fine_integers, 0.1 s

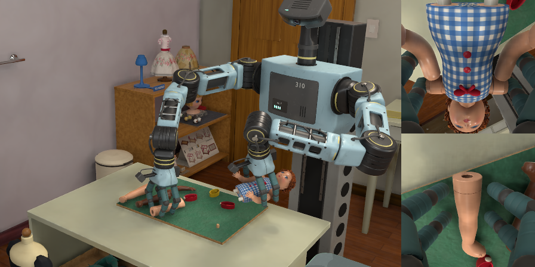R 590 -96 28, 6 0 -100, -11 -99 0, 39, tips 18 -27 131, 19 28 131, -19 27 131, -19 -28 131. L 415 136 125, -34 -18 -92, -33 -90 29, 95, tips 18 55 131, 19 -57 131, -19 -54 131, -19 53 131. Base. Camera 1448 972 733, -65 -69 -32, -73 68 2
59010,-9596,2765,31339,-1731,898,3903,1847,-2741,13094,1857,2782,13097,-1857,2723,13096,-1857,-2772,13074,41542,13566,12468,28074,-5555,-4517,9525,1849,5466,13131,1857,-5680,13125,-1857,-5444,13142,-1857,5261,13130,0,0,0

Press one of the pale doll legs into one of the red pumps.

59016,-9602,2778,31340,-1734,904,3009,1847,-2241,13094,1857,2282,13097,-1857,2223,13096,-1857,-2372,13074,41558,13575,12511,28077,-5555,-4520,8030,1851,1873,13028,1757,-273,12525,-1957,-40,12343,-1857,164,12233,-7,-9,0
